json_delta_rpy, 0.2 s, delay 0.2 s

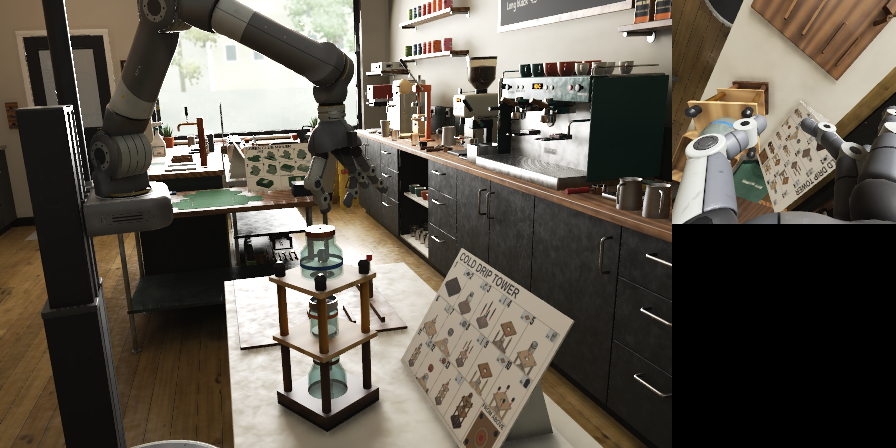R 499 -381 1174, 2 1 -100, 90 44 3, 46, tips 0 -36 175, 30 124 158, 0 33 177, -30 120 161. Base. Camera 119 -1527 1427, 30 92 -25, 95 -32 -4

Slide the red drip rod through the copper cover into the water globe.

{"arm": {"position": {"x": 23.5, "y": 38.5, "z": -16.5}, "rotation": {"roll": 0.4, "pitch": -0.3, "yaw": -0.1}, "grip": 0.22, "thumb": {"thumb_x": 0.0, "thumb_y": -0.7, "thumb_z": -0.9}, "index": {"index_x": 0.0, "index_y": -0.3, "index_z": -0.2}, "middle": {"middle_x": 0.0, "middle_y": 0.0, "middle_z": -0.8}, "ring": {"ring_x": 0.0, "ring_y": -0.5, "ring_z": -0.2}}}
